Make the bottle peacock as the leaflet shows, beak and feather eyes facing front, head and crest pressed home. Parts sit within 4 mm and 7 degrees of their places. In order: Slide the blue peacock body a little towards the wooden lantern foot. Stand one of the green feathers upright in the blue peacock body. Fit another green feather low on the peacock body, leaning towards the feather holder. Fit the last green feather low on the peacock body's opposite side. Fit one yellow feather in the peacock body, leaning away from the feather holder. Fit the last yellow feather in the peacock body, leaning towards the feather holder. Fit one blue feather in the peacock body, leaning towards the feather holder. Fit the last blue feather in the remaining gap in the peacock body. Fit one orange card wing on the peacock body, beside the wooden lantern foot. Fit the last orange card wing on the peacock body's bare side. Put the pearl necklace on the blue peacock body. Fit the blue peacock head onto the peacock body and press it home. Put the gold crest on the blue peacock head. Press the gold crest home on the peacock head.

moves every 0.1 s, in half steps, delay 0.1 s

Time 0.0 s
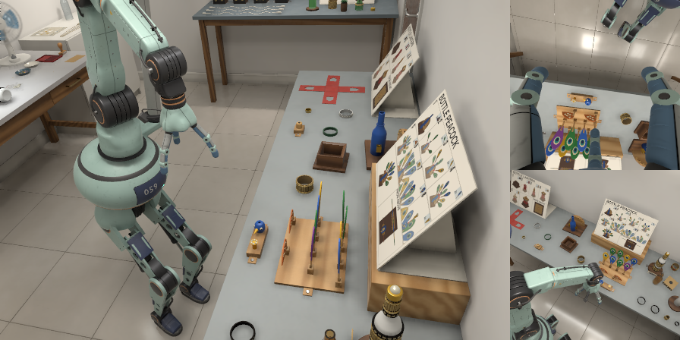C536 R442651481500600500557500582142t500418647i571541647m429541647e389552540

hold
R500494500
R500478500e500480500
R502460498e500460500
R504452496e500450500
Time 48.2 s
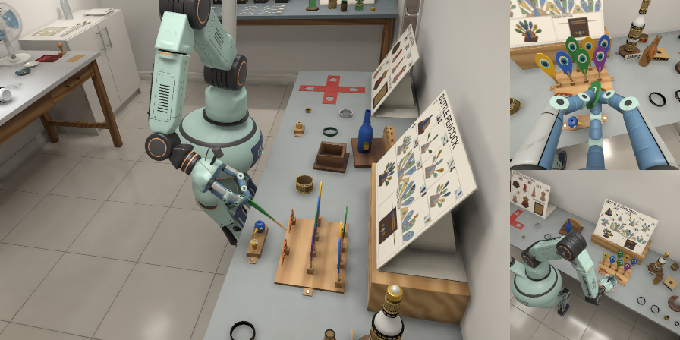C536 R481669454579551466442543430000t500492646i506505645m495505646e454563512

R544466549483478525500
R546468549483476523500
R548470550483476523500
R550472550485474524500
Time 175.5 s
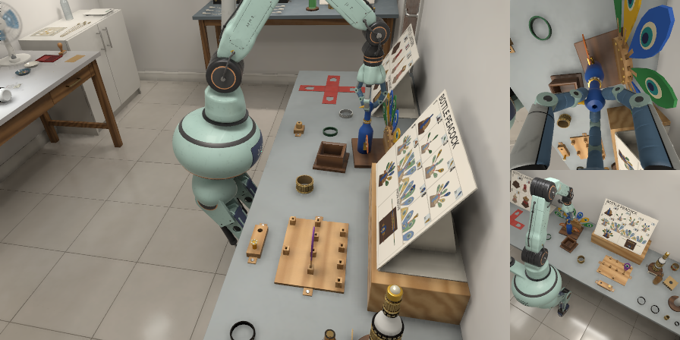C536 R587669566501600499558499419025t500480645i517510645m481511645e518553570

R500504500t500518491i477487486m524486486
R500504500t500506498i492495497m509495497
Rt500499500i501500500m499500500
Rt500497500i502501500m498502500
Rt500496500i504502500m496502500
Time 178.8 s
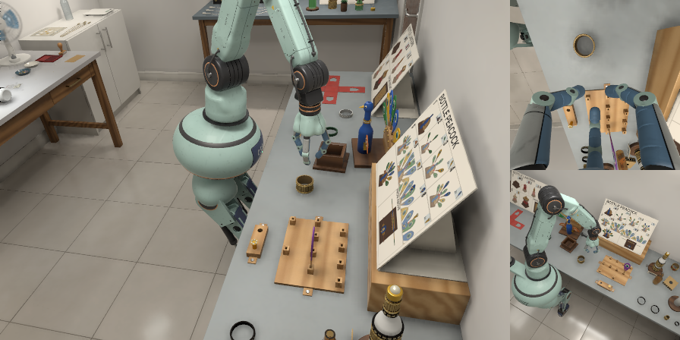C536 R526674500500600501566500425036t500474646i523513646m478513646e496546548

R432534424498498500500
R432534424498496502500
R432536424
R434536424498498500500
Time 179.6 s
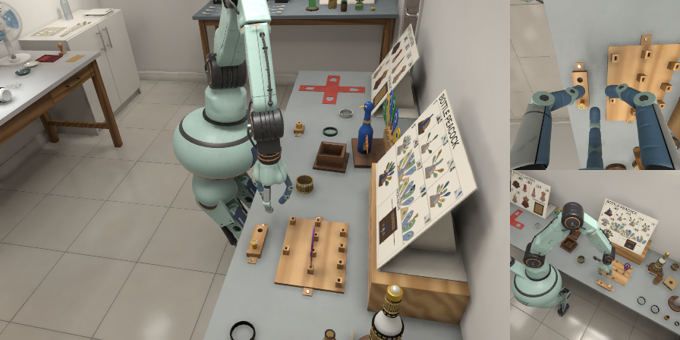C536 R497689467500600501569500428036t500474646i523513646m478513646e490558521

R450550442498498500500
R461550457500498500500
R477550473
R488548488498498502500
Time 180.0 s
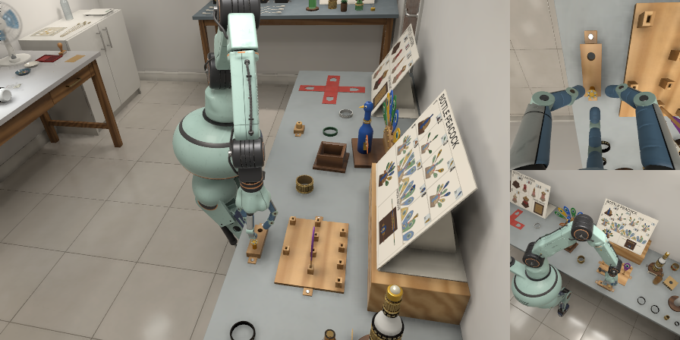C536 R485702454500600501571500430036t500474646i523513646m478513646e485570506

R496540496
R498532498
R500520500
hold
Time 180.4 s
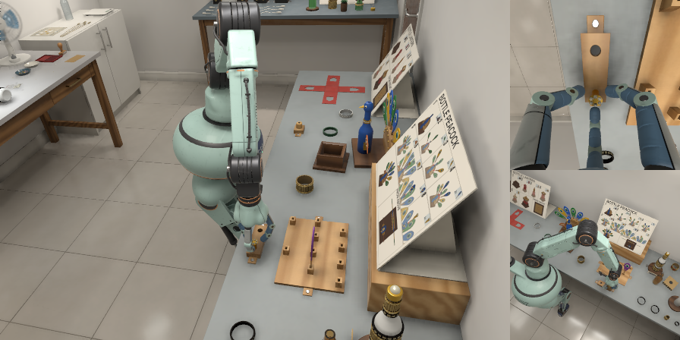C536 R484710453500600500572500430036t500474646i523513646m478513646e485575502

hold
hold
R500500498t500502499i498499499m502499499
R500500496t500507497i491495496m509495496
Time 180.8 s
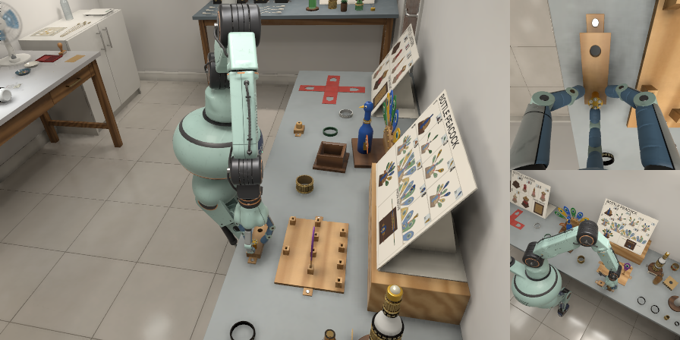C536 R484710453500600500572500430036t500474646i523513646m478513646e485575502

Rt500504501i497498501m503498501
Rm501499502
Rt500501502i500500502m500500502
Rt500505500i497498500m504498500
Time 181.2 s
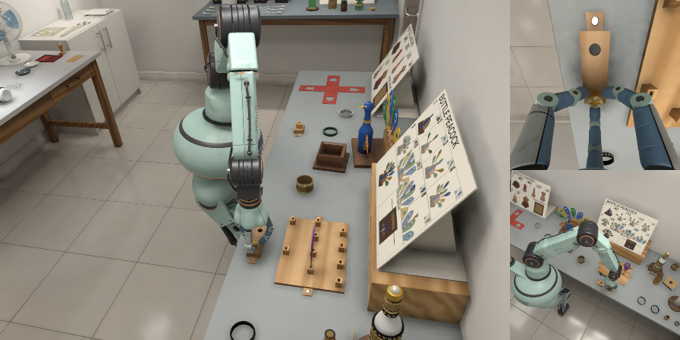C536 R484710452500600500572500430028t500479647i519511647m481511647e485575502

Rt500506500i496498500
Rt500506500i496498500m504498500
Rt500505500i496498500m504498500
Rt500506500i496498500m504498500
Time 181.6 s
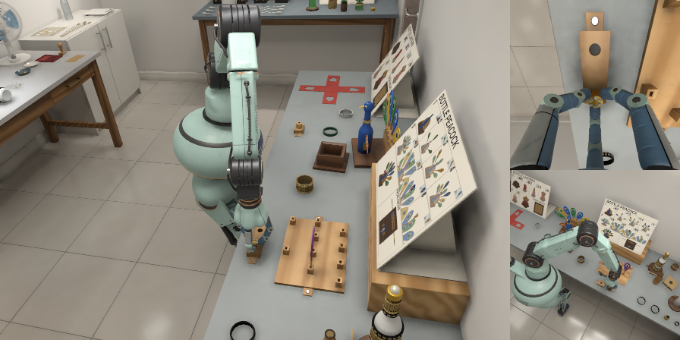C536 R484710452500600500572500430017t500485647i515509647m485509647e485575502

Rt500503500i496497500m504497500
Rt500507496i491494495m509494495
Rt500515490i481489487m519489487
R500498500t500521486i474485480m526485480
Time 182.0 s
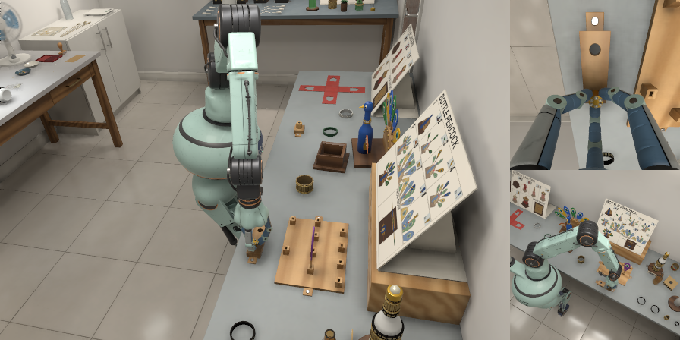C536 R484710452500600500572500430012t500488647i513507647m488507647e485575502

R500486500t500520488i476487482m524486482
R500472500
R502454502t500518489i477487483
R506440506m524487483
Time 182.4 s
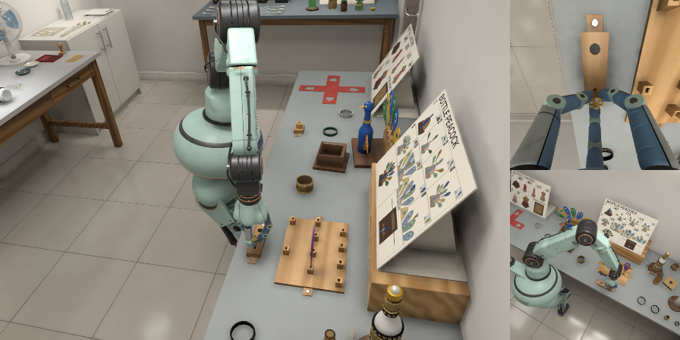C536 R484704453500600500572500430009t500489645i512507645m488506645e485571505

R517436519
R531442533
R546448551500498500500
R560454566500496500500
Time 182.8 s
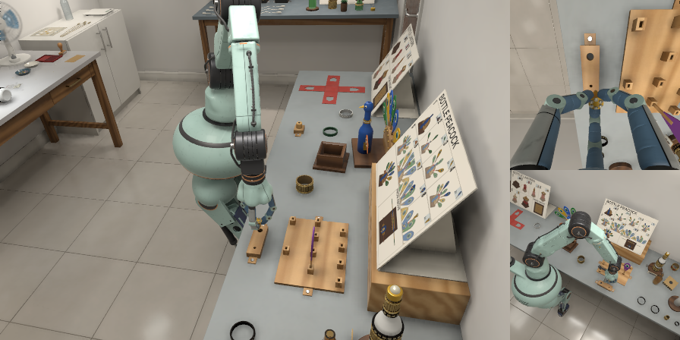C536 R489693458500600499572500430009t500489645i512506645m489506645e486564512

R566458572502496500500
R568462574502496500500
R568466574
R568468576
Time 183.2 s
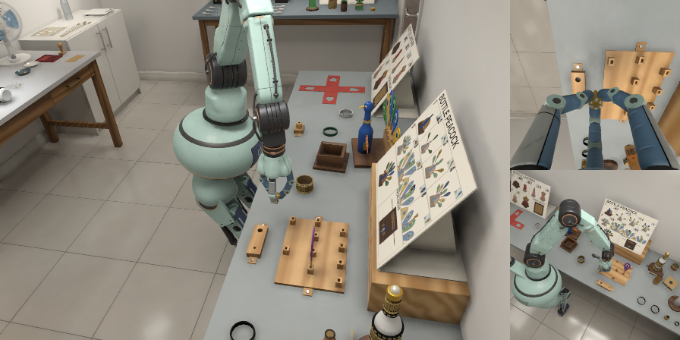C536 R505683475499600499574500432009t500489645i512506645m489506645e493553530

R568468576502498500500
R570470576502496500500
R570472576
R568470576500498498500
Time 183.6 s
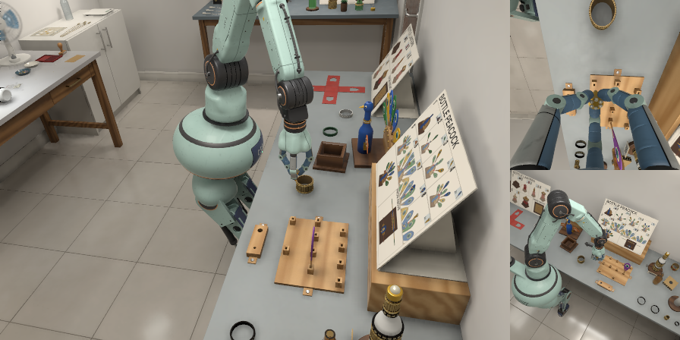C536 R520676492499600499575501434009t500489645i512506645m489506645e495547544

R570470576500498498500
R570472576
R570474576502498500500
R570474576
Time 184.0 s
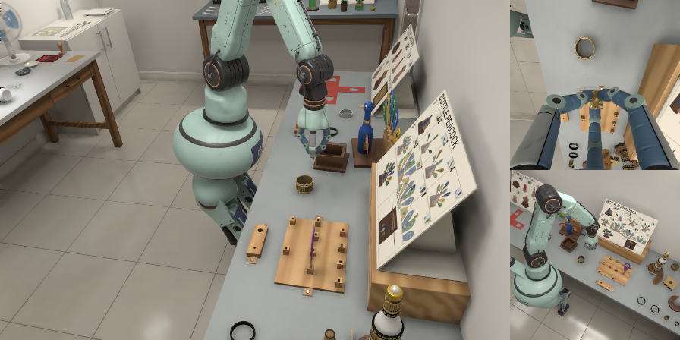C536 R535670509499600499576500435009t500489645i512506645m489506645e496544555

R570474576502498498500
R572474576502498498500
R574474578502498500500
R572476574502498500500
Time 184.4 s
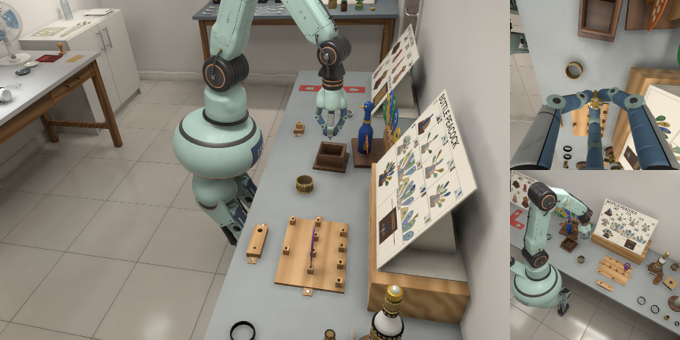C536 R550664525499600499577500436009t500489645i512506645m489506645e496543561

R572476576502498498500
R572476576502498498500
R572478578
R574480578502498500500
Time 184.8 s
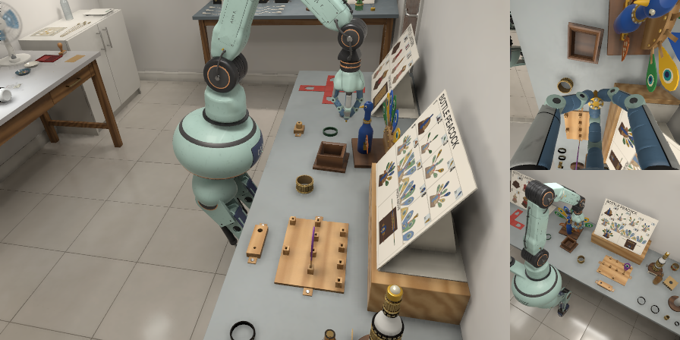C536 R566659542499600499577500437009t500489645i512506645m489506645e500544565

R574480578
R570482576
R562484568500498498500
R554488558
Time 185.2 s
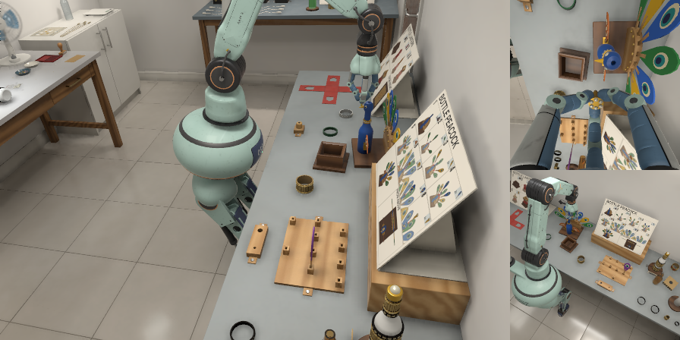C536 R579656557498600499578501438009t500489645i512506645m489506645e506546567

R541492541
R525494527
R512496512i476488484
R504500504
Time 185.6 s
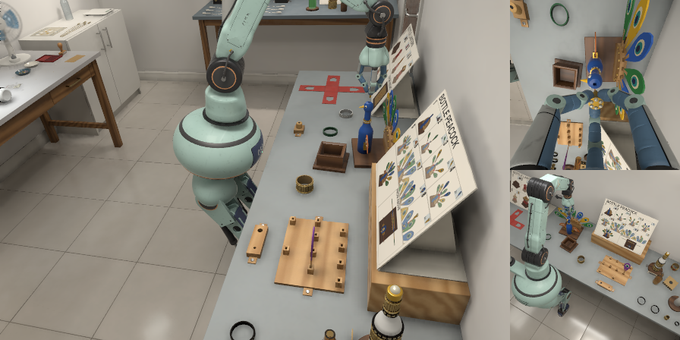C536 R587654565499600499579500438009t500489645i512506645m489506645e511549570

hold
hold
R496512500500500498500
R492522502500502496500t500518490m525488482
R494524502
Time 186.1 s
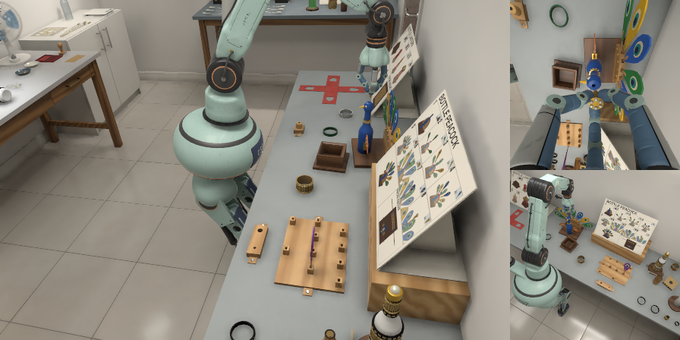C536 R587655565500600499579500438009t500489645i512507645m489506645e511549570

R498520500
R500516500
R500512500
R500510500
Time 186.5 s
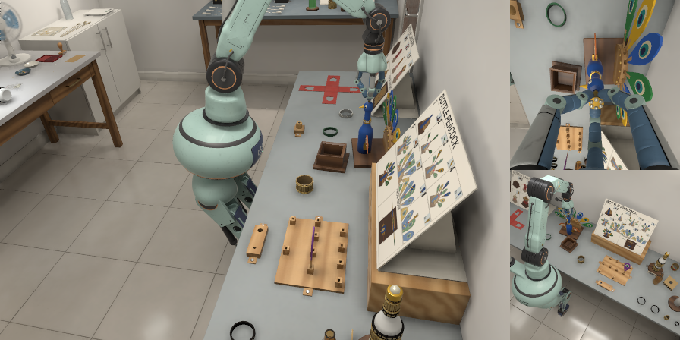C536 R586659565501600499578499437009t500489645i512507645m489507645e512549570

R500510500
R500510500
R500510500
hold
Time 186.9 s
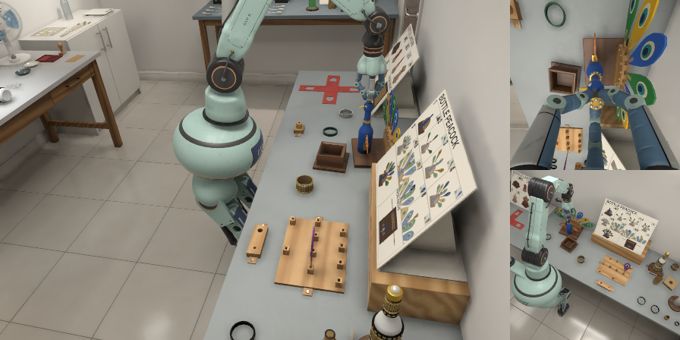C536 R586661565501600499578499437009t500489645i512507645m489507645e513550570

hold
R500504500t500521487i473485479m527485479
R500502500t500518489i476487483m524487483
Rt500506497i491495496m509495496
Rt500499500i501501500m499501500
Rt500497500i502502500m498502500
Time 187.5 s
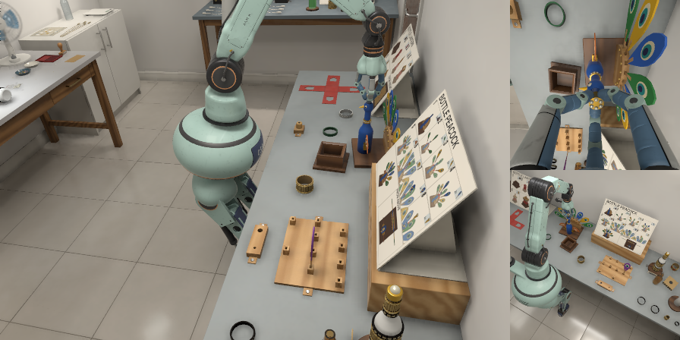C536 R586661565501600499578499437010t500489646i512507646m488507646e513550570

Rt500495500i504502500m496502500
Rt500488500i508505500m491505500
Rt500490501i507504501m493504501
Ri504502501
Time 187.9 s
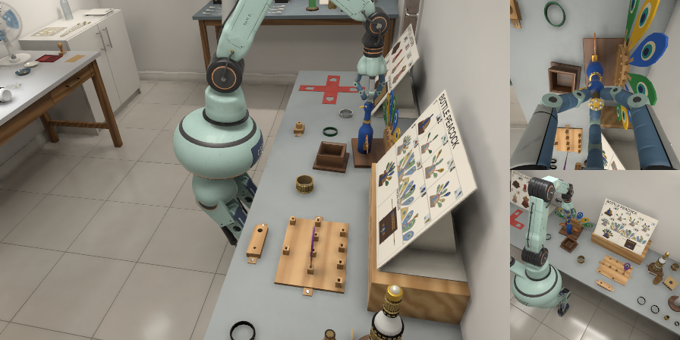C536 R586662565501600499578499437021t500483646i516509646m484509646e513550570

R500498500
R502486500
R506472498
R504466498
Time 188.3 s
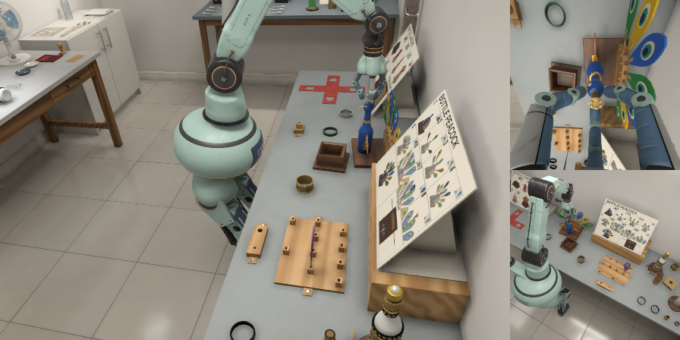C536 R586660565501600499578499437031t500476646i520512647m480512646e513550570

R502468500t500505500i496498500m504498500
R500478500
R500490500t500505500i495497500m504497500
Rt500503499i496498498m503498498
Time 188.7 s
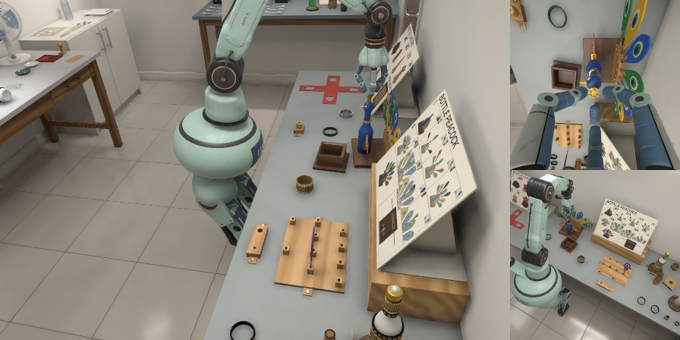C536 R587654565501600499578499437024t500481647i517510647m483510647e510548570

Rt500511495i485492492m514492493
Rt500503499i496498499m504498499
Rt500509496i489493494m511493494
Rt500499503i503501504m498501504
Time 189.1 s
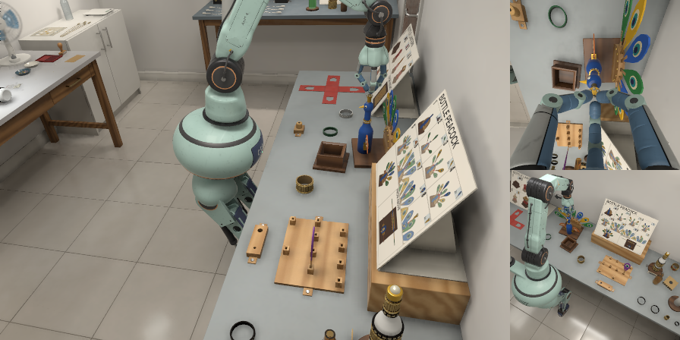C536 R587654565501600499578499437005t500488644i508505642m491505643e510548570

Ri502501504
Rt500499503i502502504m498502504
Rt500503501i498499501m502499501
Rt500505500i496498500m504498500
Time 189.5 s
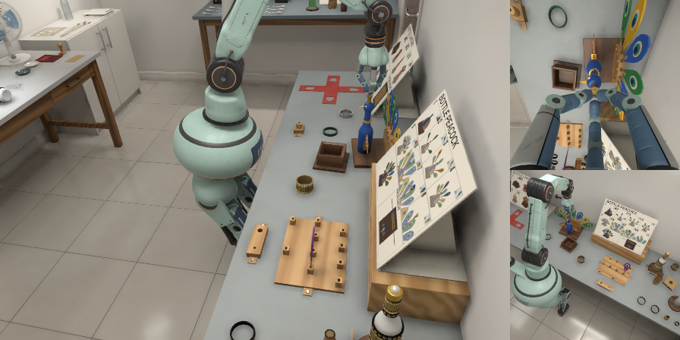C536 R587654565501600499578499437008t500488646i510506646m490506646e510548570

Rt500505500i496498500m504497500
Rt500505500i496498500m504497500
Rt500505498i494496497m506496497
hold
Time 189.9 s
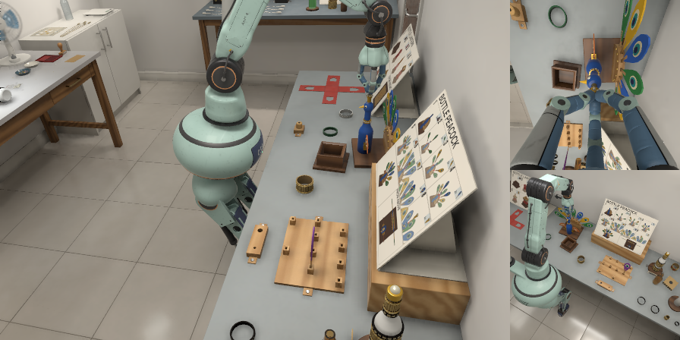C536 R587654565501600499578499437000t500493647i507504648m493504648e510548570

R500506500t500505498i494496497m506497497
R500514500t500505498
R500518500
R500518500
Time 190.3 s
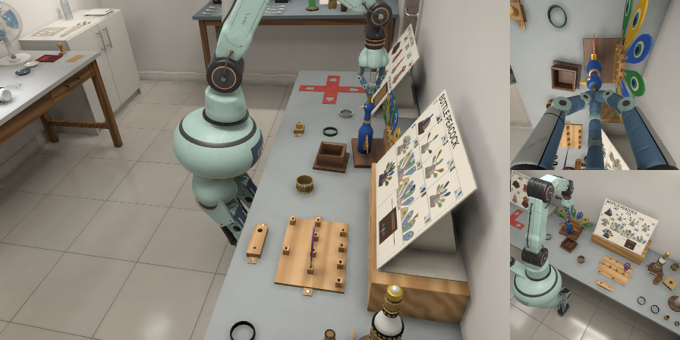C536 R587656565501600499578499437000t500493647i506504647m493504647e511548570

R500520500
R500526500t500515492i482489488m518490488
R500530500t500524484i470483475m529483475
R500534500t500529478i465480466m534480466
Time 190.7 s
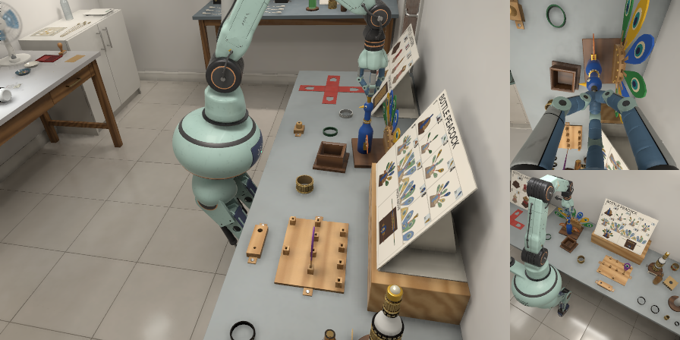C536 R587656565502600499578498437000t500494646i505504646m494503646e512549570

Rt500528479i466480467m534480467
R500534498t500527480m533481468
R500532498i467480468
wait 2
R500522498
R500510498
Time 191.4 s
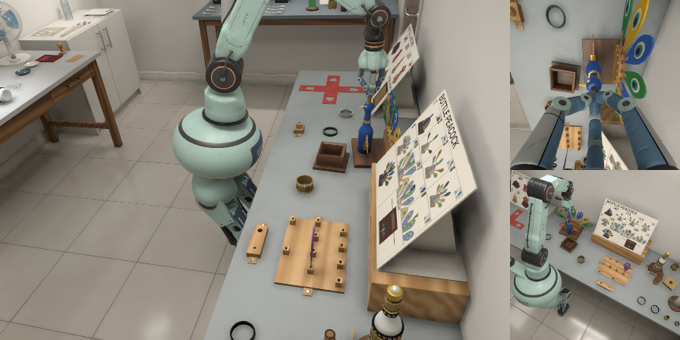C536 R587657565502600499578498437000t500495646i505503646m495503646e512549570

R500498498
R500486498t500527481i467481469m532481469
R500476500t500515488i478487480m522487480
R496472502t500493498i502500496m499500496
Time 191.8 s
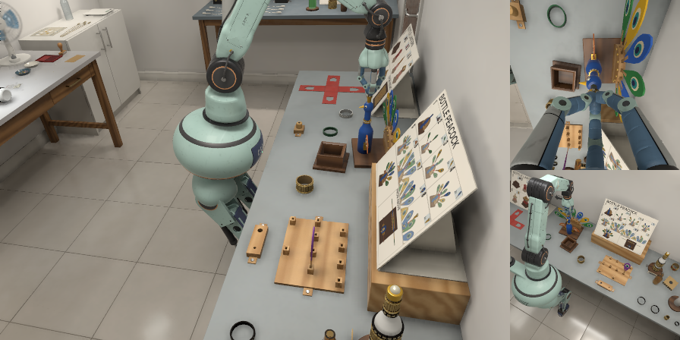C536 R587654565501600499578499437000t500495646i505503646m495503646e510548570

R490466504t500481500i519511500m481511500
R480458505t500477502i521512502m479512502
R462452509
R446450512
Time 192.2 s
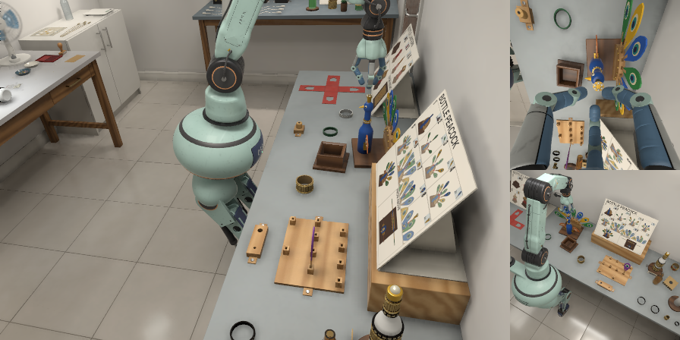C536 R582645566501600499578498437039t500472646i523513646m477513646e503545571

R444456514i503502500
R450464512m499501500
R462476509
R474484507
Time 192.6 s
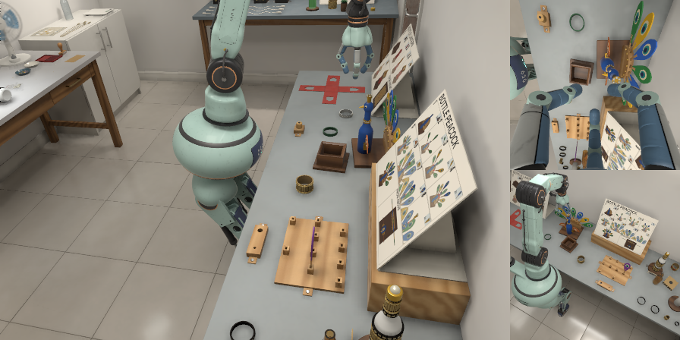C536 R572638569502600499578498437045t500470647i526515647m474515647e492541572

R486492504
hold
hold
hold
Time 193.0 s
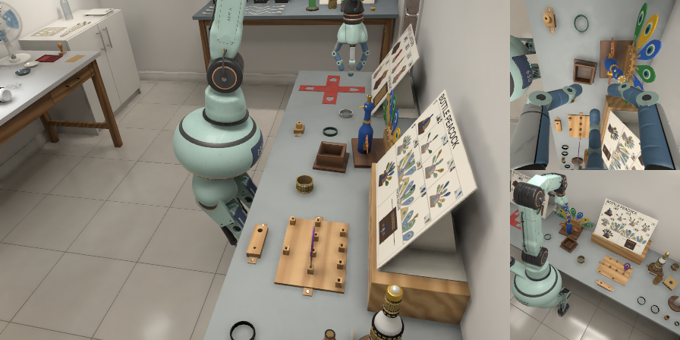C536 R570636570501600499578499437045t500470647i526515646m474515647e488540572

hold
hold
hold
hold
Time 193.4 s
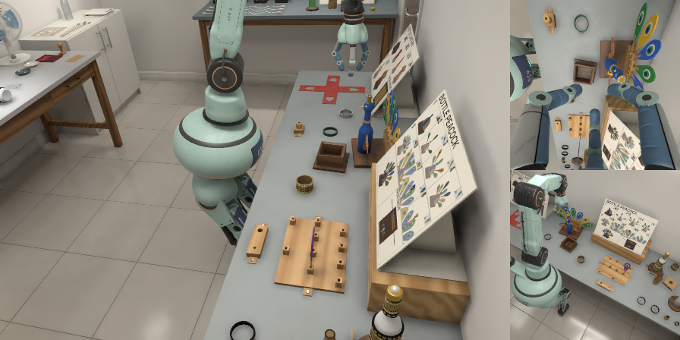C536 R570636570501600499578499437045t500470647i526515646m474515647e488540572

hold
hold
hold
hold
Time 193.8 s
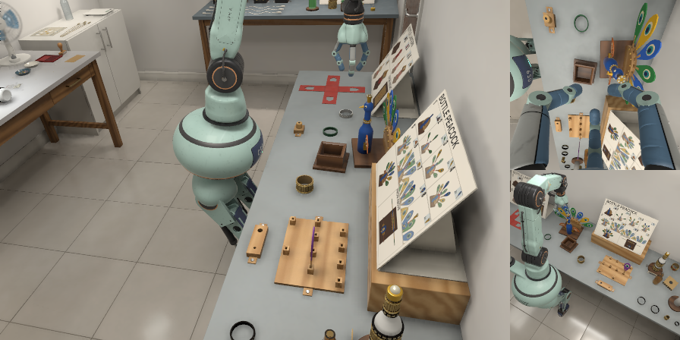C536 R570636570501600499578499437045t500470647i526515646m474515647e489540572

done
